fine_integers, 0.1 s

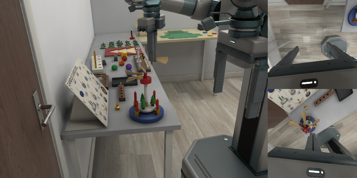R 501 21 258, -1 -1 -100, -77 -64 1, 2. L 414 441 260, 0 0 -100, 0 -100 0, 128. Base. Camera 766 892 541, -18 -89 -42, -97 22 -4
50065,2145,25820,28373,-13270,-94,193,41419,44147,25991,31409,2,-35,12800,0,0,0

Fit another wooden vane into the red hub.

51219,4805,23567,29509,-10782,29,0,41411,44143,25998,31413,3,-18,12800,20,12,3
